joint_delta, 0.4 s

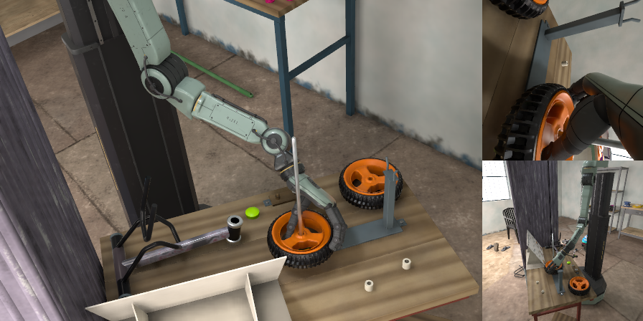R joints -32 6 66 -47 -35 8, 597 190 766, 41 -49 -77, 76 65 0, 105, tips 20 -6 149, 27 122 150, 5 115 150, -16 114 145. Torso joints 776. Base. Camera 1481 -362 1959, -69 30 -66, 49 86 -12

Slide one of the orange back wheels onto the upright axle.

R499501500500498500502t500500500i500501500m500501500r500502500 B500500500
